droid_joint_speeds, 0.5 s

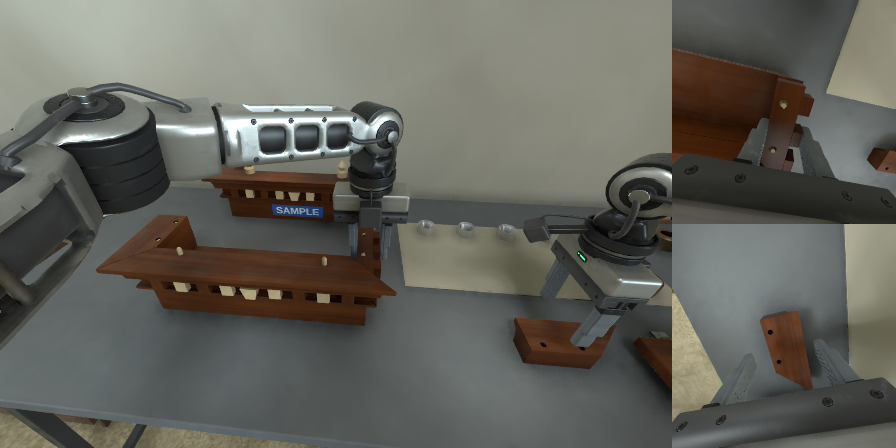R joints 87 61 -86 102 -91 92 -49, 440 -300 892, 0 0 -100, 100 0 0, 76. L joints 101 5 -102 64 -74 83 57, 517 -7 923, 0 -3 -100, 0 -100 3, 39. Torso joints 347. Base. Head 6 34. Camera 128 9 1239, 82 9 -56, 10 -99 0

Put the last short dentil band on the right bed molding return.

[0.00, 0.00, 0.00, 0.00, 0.00, 0.00, 0.00, 0.31, -0.04, 0.00, -0.02, 0.01, -0.03, -0.04, 0.01, 0.74, 0.000, 0.000, 0.000, 0.000, 0.00, 0.00]
